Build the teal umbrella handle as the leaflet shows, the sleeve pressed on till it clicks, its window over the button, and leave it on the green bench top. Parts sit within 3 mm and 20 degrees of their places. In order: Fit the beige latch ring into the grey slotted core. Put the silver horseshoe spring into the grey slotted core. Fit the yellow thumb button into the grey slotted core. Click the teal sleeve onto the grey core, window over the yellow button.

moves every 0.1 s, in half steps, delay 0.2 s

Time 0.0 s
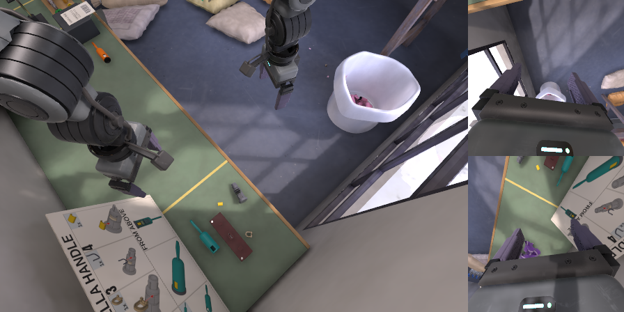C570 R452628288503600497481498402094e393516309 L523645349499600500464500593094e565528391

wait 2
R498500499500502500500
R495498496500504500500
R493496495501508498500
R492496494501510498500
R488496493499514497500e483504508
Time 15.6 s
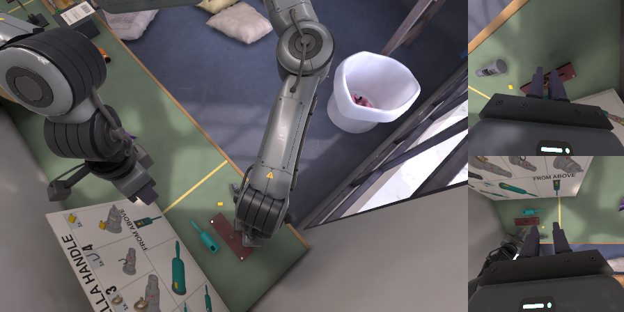C570 R453629275503599485428513568028e387539318 L505687261489599493502493400015e530593331

R502578490 L408470530477462547500
R502576490 L408476531477462547500
R501576487 L408480530477464547500
R503574488 L410482530477464547500
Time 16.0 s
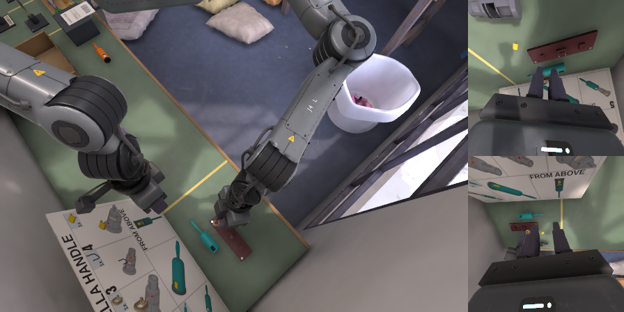C570 R454645273503599485428513568028e389548314 L487680267464588469534482408015e553601344

R504568491500502500500e517538490 L415486530478464545500e520564555
R501558492e516530494 L427490527481470538500
R501542494 L445494522484476530500
R500526496 L464498513489486519500
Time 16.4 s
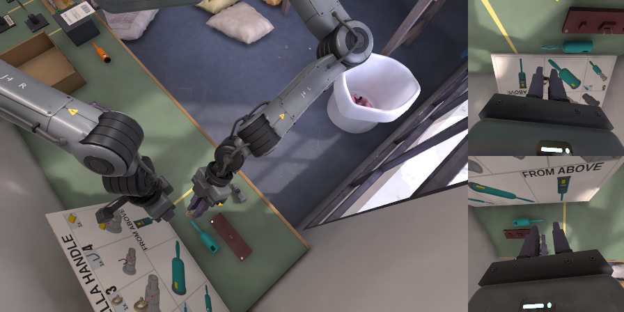C570 R455661270503599485429513569028e393558311 L468675273451566444563483424015e561615358

L483502508
L497502501499500502500
R501498498 L500502500
hold
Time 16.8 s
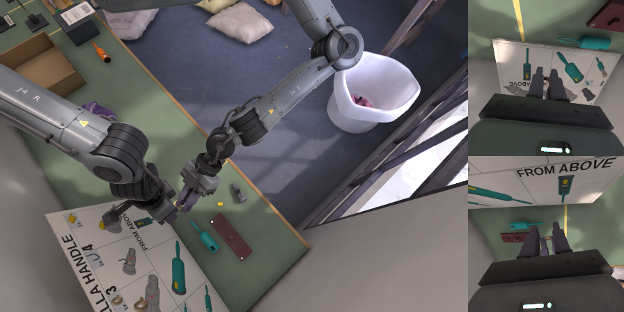C570 R455666270503599485429513569028e394562310 L462674275449557435572487432015e560622363

R504506502
R511516505500498496500
R516520509498498495500
R513520510
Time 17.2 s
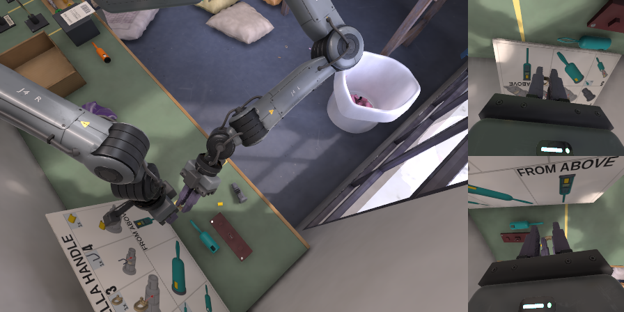C570 R456667270504599485429513569028e395563310 L462675275449557435572487432015e560622363

R510514507500500500482
hold
hold
hold
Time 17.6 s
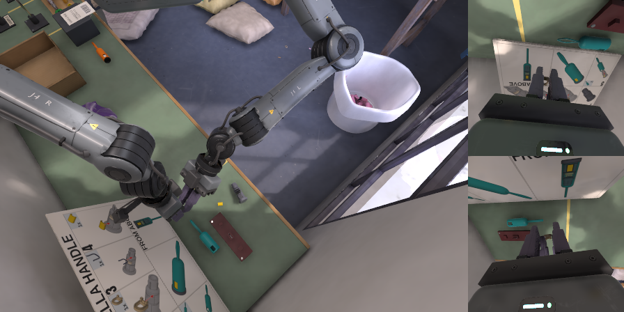C570 R458671271505599484428515568028e396565310 L462675275449557436572487431015e560622363

hold
hold
R500500500498500499495 L500500500500500500512
hold
hold
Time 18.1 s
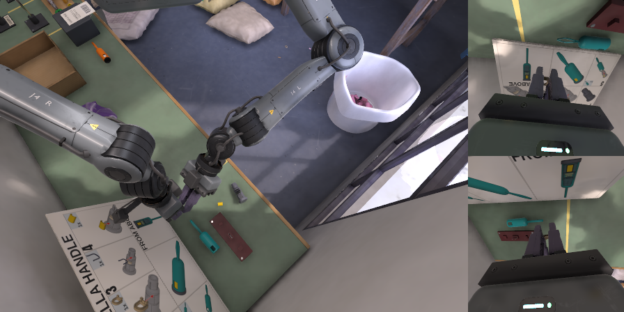C570 R458671271505599484428515568015e396565310 L462675275449557435572487432015e560622363

hold
hold
R500500500
R503496499500494500500 L507506503
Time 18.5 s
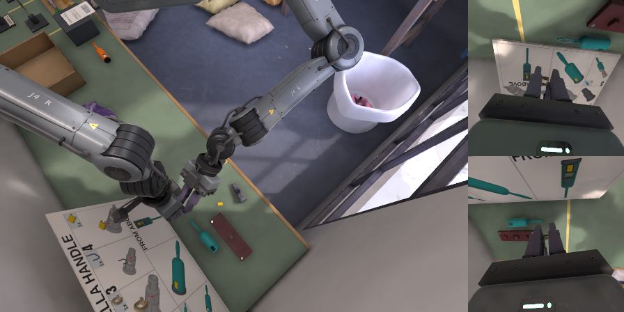C570 R458671271505598483428515568015e395565310 L462675275449557435572487432027e560622363

R503488499499484502500 L522518510497504497500
R514488504498466505500 L540512513490514487500
R534498513495444507500 L561488511481526474500
R555508520492430508500e548488510 L577470508472536464500
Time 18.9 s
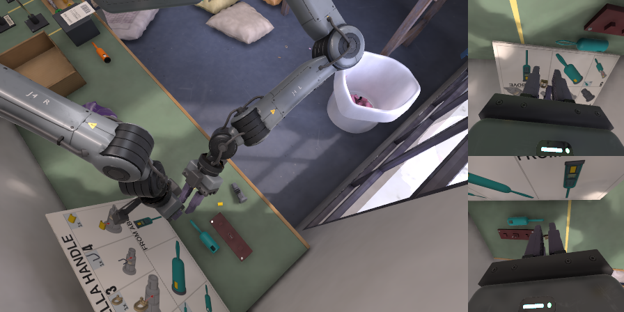C570 R458669271506598484425515564015e395564310 L464676276449557436571485431027e562622364

R565512522490422509500e555488513 L587468506468544458500
R571518527487420505500e552500512 L593474508466550452500
R579524530482422501500e534516506 L594482509464550452500
R585530531478432495500e527528503 L594492509464550452500
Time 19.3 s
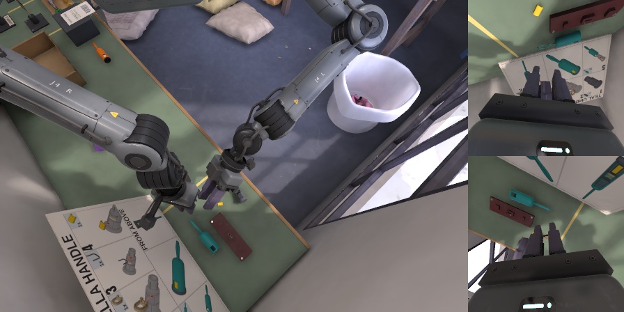C570 R471671276510598481401512510015e407562313 L483671278447558439537451421027e575608371

R587532532476444490500e520540500 L596500510463552451500
R584534528475458482500e507558494 L597510508464550453500
R578536526477472479500e506560496 L593520508466548454500
R559536519482484481500e505556498 L578522506469542460500
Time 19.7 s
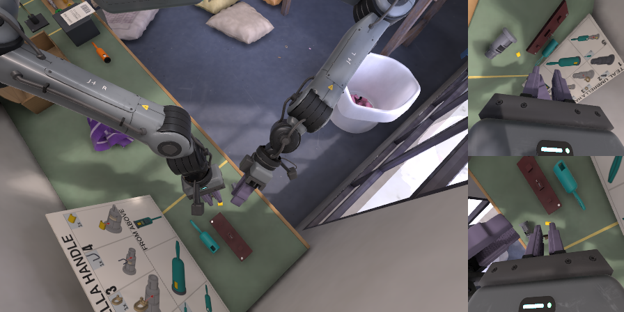C570 R487676282523594474407513465015e412567313 L501670280446562443491428431027e581600377

R536534512489492486500e498552499 L559520504478532471500e506494511
R515526505494496493500e492540499 L537514501487520481500e504490506
L513508501493508490500
R498504499
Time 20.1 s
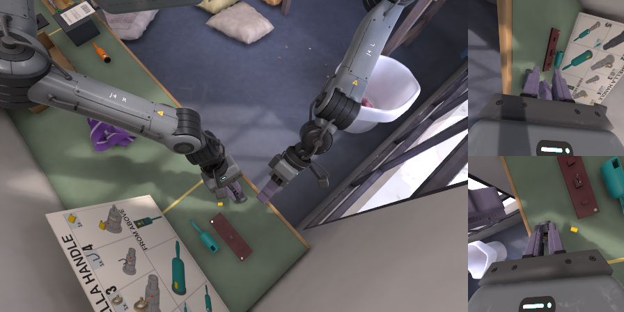C570 R500684286539586467416519449015e413580313 L519674282447565445451424457027e584597383

L500500500
hold
hold
hold
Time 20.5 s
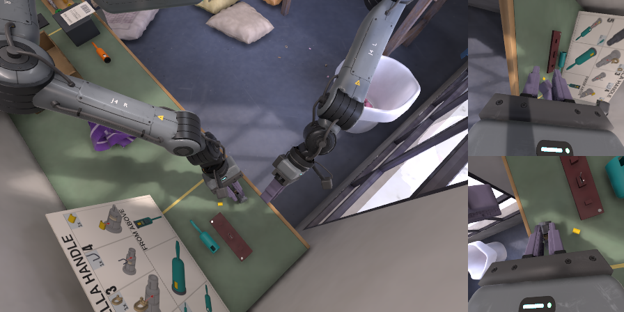C570 R501686286540585466416519449015e412582313 L521675282448566445446425461027e585596383

R502498501501500498500
R503498499500500496500
R503498499500500496500
hold
R502502501501500498500
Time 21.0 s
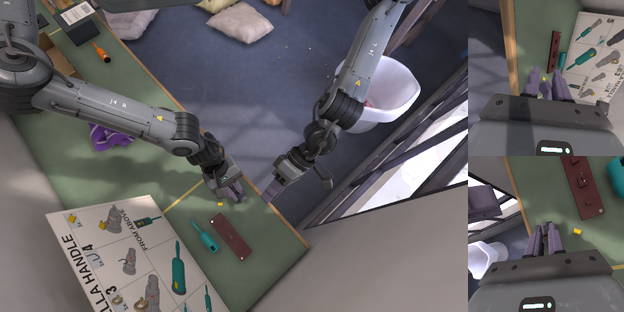C570 R501686286542584466417521449015e411582312 L521675282448566445446425461027e585596383

R503504499
R501506498
R501504498
R503504499
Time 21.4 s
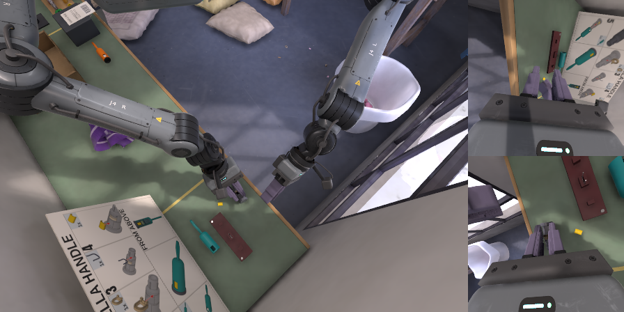C570 R502686286543584467417522449015e411583312 L521675282448566445446425461027e585596383

R503504497
R503504497
R503502499498500499500
R502502501492502494500
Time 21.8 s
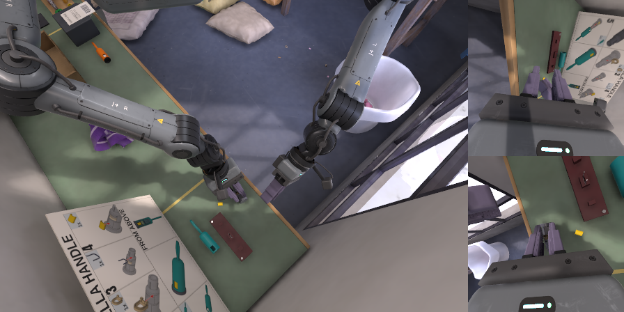C570 R502687286543584467417522449015e411584313 L521675282448566445446425461027e585596383

R499504502482504490500
R497504503479506489500
R498504505478506486500
R500504504481504487500e487524499
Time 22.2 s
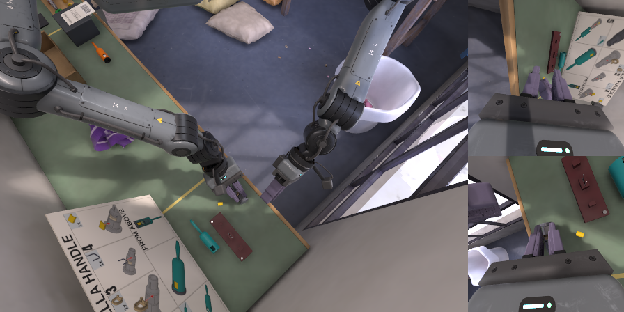C570 R502688286546579459417521449015e411585312 L521675282448566445446425461027e585596383

R501506503486502492500
R500508500490502493500e495524502
Re493518501
R500502500498502499500
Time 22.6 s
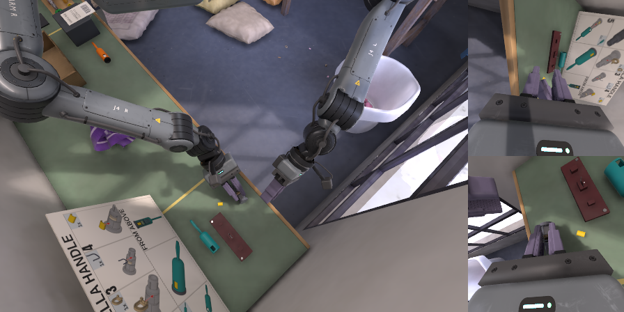C570 R502689287550569448417521448015e409590312 L521675282448566445446425461027e585596383

hold
hold
R500500500500500500510
R500500500500500500506
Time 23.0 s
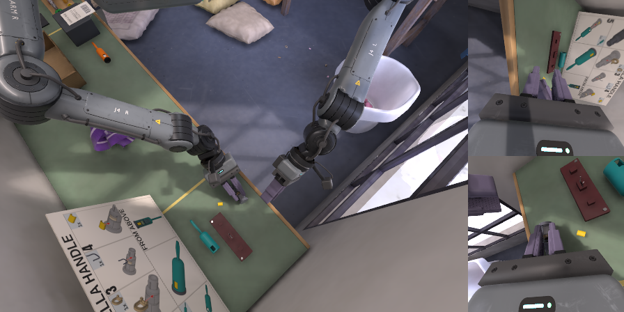C570 R502690287550567446417521449015e408592312 L521675282448566445446425461027e585596383

hold
hold
R500498500 L500500500500500500503
R497480503 L489498491493512490500
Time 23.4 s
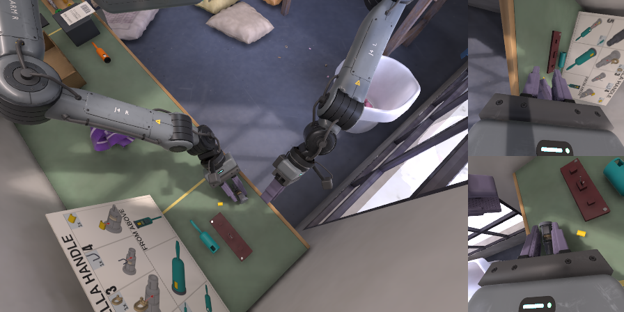C570 R502690287550567446417521449025e408592312 L521675282448566445446425461027e585596383

R489456506 L475496478485530478500
R467446516500504500500 L461496463479544469500
R443450530499508502500 L453500458473554462500
R427456542501508503500e446468489 L449504456470558458500
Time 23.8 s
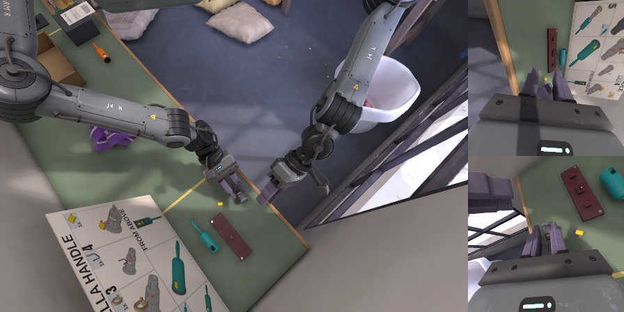C570 R500683288550567446417522449021e406589311 L517674279447568448433430476030e583596379

R420460548501510503500e446472489 L451510457470558458500
R416470548501510503500 L453514453470560458500
R413482549500510504500 L453518453471560457500
R412490551498512504500 L452522455470558458500
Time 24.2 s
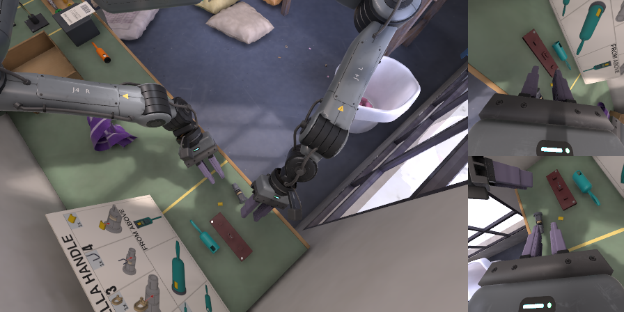C570 R484673297545568443413520455021e394582309 L507676269448573456415454524030e575594364

R414498552499512502500 L455526458471556461500e433482433
R429504543501510503500e467524501 L467526466477544468500
R448506529501506503500e477520503 L477518472483532475500
R473504517e488514503 L489510486491518485500
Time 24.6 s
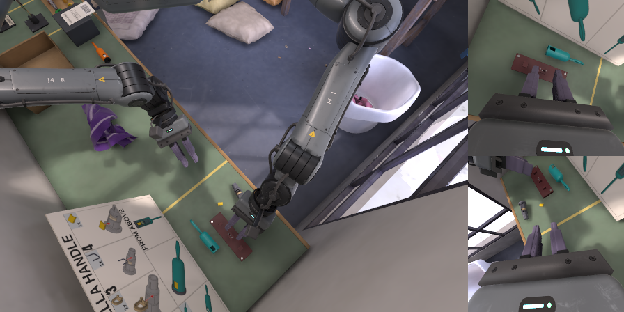C570 R465671308540569439409518462021e382584308 L497681259454580461426489566030e561591348

R489504506500502500500e497508503
R497502501e501502503 L500500500498500499500
hold
hold
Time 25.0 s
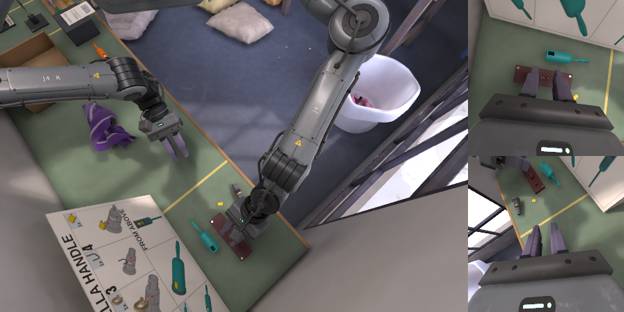C570 R459672311538569438408518464021e379587309 L494683256457582462434500575030e555590342

hold
hold
L496518500502500501500
L492534499503500499500
L492536499
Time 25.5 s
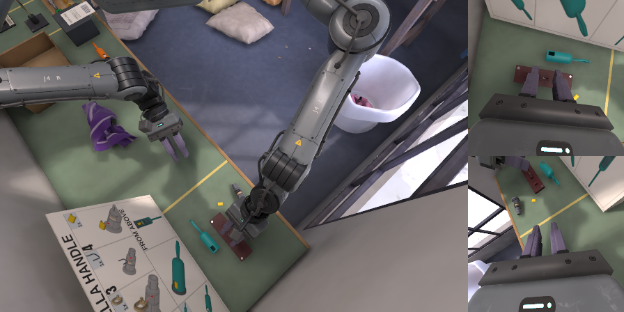C570 R459672311538569438408518464021e379587309 L494683256457581461433500575030e555590343

L495526498500500500482
L500514500
hold
hold
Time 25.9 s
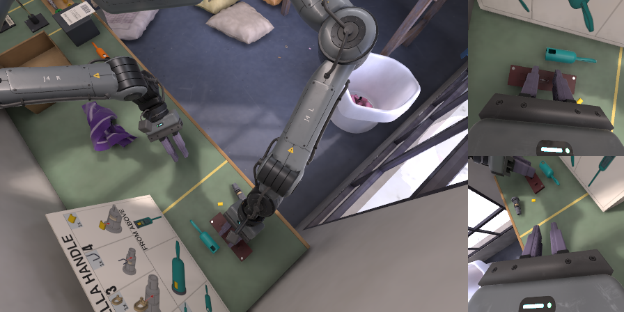C570 R459672311538569438408518464021e379587309 L493690256457582462434500575030e551594341

L500500500
hold
L500496500
L501476503498494499500
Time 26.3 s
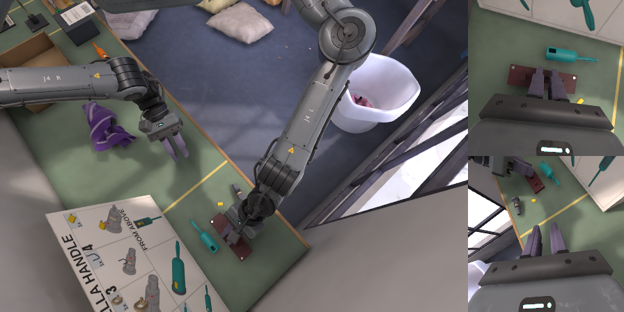C570 R459672311538569438408518464021e379587309 L493690256457582462434500575015e551594341

L502458510499486497500
L506462527498466495500
L509476539495446491500
L511486551493436490500
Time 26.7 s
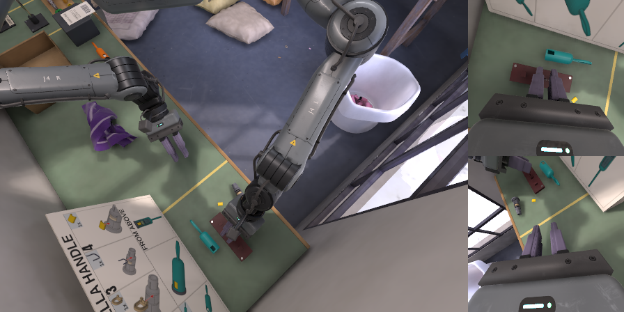C570 R459672311538569438408518464021e379587309 L494684259465582456424502565015e556590344

L512490553494434489500
L514492552494434489500
L514496552494434489500e462518477
L512500553494434489500e441530465
